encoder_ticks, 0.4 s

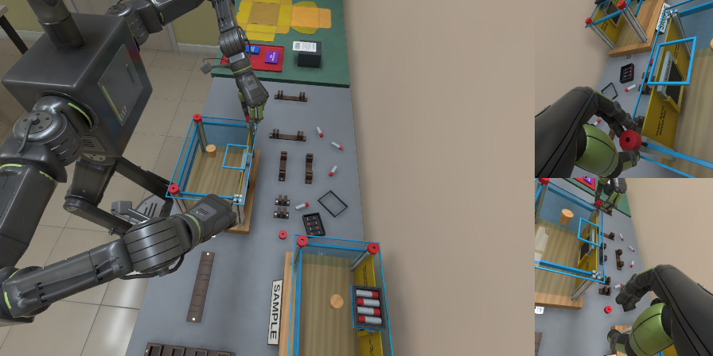R joints 86 86 -72 108 122 -71 -43, 394 -326 312, 4 8 -100, 43 90 9, 33, tips 14 22 124, 23 71 125, 7 71 125, -10 40 66, -22 39 60. L joints 101 51 -103 125 73 -49 33, 418 93 228, 0 0 -100, -67 74 0, 20, tips 15 -26 125, 25 -61 127, 7 -61 125, -10 -43 56, -22 -42 51. Torso joints 449. Base. Camera 519 -572 892, -3 55 -83, 100 10 3
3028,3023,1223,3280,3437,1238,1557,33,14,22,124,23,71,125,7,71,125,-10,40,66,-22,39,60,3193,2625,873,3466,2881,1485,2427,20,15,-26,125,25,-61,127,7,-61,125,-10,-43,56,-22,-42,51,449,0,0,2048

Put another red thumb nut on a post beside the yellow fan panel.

3028,3023,1223,3280,3437,1238,1557,33,14,22,124,23,71,125,6,71,125,-10,41,66,-22,39,60,3177,2623,871,3455,2879,1501,2420,5,17,-42,120,23,-50,123,6,-56,123,-11,-43,56,-21,-42,51,449,0,0,2048
